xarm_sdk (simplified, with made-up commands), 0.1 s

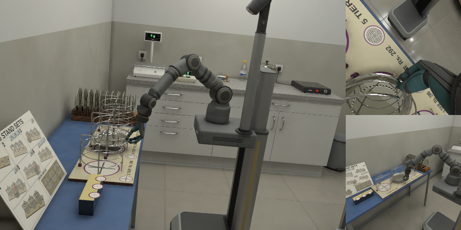R 531 251 886, 79 9 -61, -62 7 -78, 0, tips 13 32 105, 19 44 106, 4 46 105. Base. Camera 408 1853 1511, -5 -96 -29, -99 2 10
arm.set_servo_cartesian([530.5, 251.5, 885.8, -128.0, 6.5, -88.5])
arm.set_gripper_position(0)
arm.move_thumb(13.1, 32.4, 104.8)
arm.move_index(19.4, 43.7, 105.7)
arm.move_middle(3.8, 45.6, 105.1)
base.move(0.0, 0.0, 0.0)

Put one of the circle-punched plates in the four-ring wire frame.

arm.set_servo_cartesian([531.9, 252.2, 883.1, -127.7, 6.6, -88.5])
arm.set_gripper_position(8)
arm.move_thumb(13.1, 31.4, 104.9)
arm.move_index(19.4, 44.8, 105.7)
arm.move_middle(3.8, 46.6, 105.1)
base.move(-0.1, -0.1, 0.0)
